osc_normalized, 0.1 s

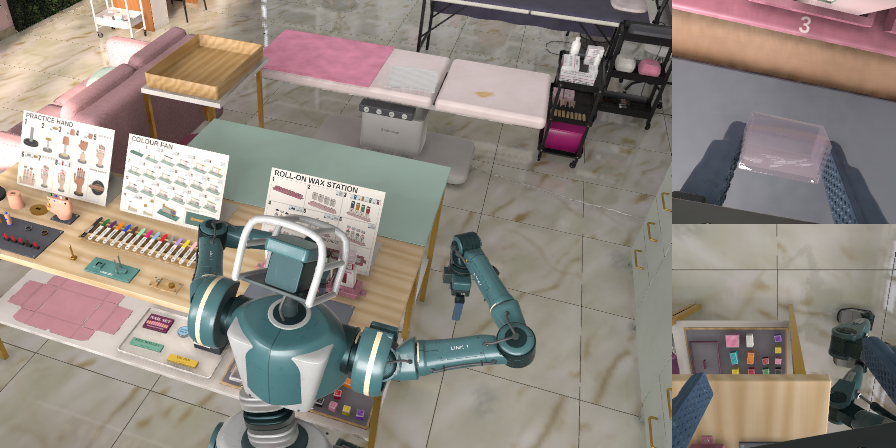R 377 -359 241, 0 -2 -100, -97 -23 0, 110. L 437 92 39, 0 0 -100, -3 -100 0, 54. Base. Camera -857 -374 1466, 74 23 -63, 32 -95 4

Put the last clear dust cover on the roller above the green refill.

[0.000, 0.000, 0.000, 0.000, 0.000, 0.000, -1.00, 0.007, -0.001, 0.150, 0.000, 0.000, 0.000, 0.19, 0.000, 0.000, 0.000]
